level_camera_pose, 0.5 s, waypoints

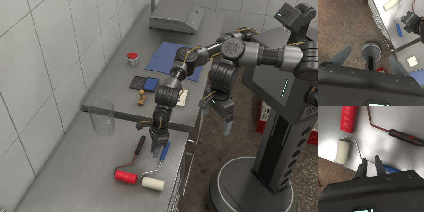R -19 1130 930, -16 97 -18, -29 13 95, 24. L 202 849 842, 0 100 0, -49 0 87, 110. Camera 1176, 0 68 74, 100 0 0
R495783483484597482471513595024 L551712460500600500451500587110

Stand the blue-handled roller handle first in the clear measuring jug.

R492791469467593486473504596024
